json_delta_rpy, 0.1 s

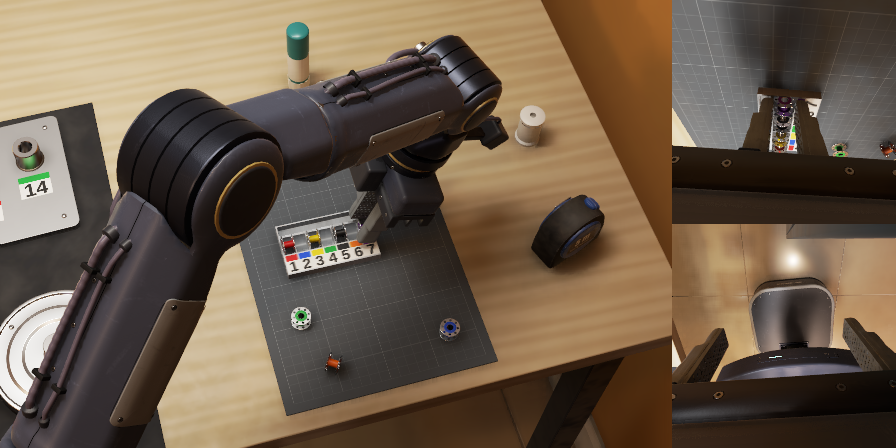R 377 19 215, 0 0 -100, 0 -100 0, 110. L 459 474 27, -32 3 -95, -10 -99 0, 20. Camera 207 -69 1042, 19 47 -86, 94 -35 2

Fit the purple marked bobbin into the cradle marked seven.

{"left": {"grip": 0.30}}
